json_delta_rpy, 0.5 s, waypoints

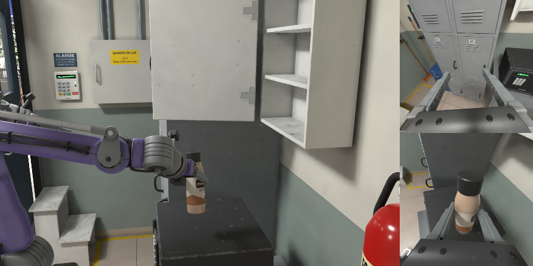R 388 -390 162, 81 16 -56, 29 -95 14, 50. L 393 226 229, 83 -40 -39, -43 -90 2, 80. Camera -381 -962 536, 79 57 -24, 58 -81 0

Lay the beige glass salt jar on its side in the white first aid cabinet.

{"right": {"position": {"x": 69.5, "y": -56.2, "z": 85.7}, "rotation": {"roll": -27.5, "pitch": 11.2, "yaw": -15.2}, "grip": 0.50}, "left": {"position": {"x": -0.4, "y": 0.2, "z": 0.0}}}
